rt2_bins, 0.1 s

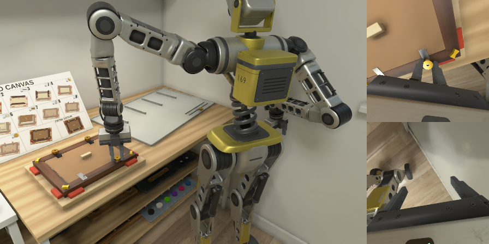R 112 -308 -16, -1 -20 -98, 11 -97 20, 110. L 91 492 63, 0 0 -100, -14 -99 0, 22. Base. Camera -733 581 637, 81 -35 -46, -38 -92 4

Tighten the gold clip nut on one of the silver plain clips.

0 128 128 128 128 128 128 0 128 128 128 128 128 126 255 128 128 128
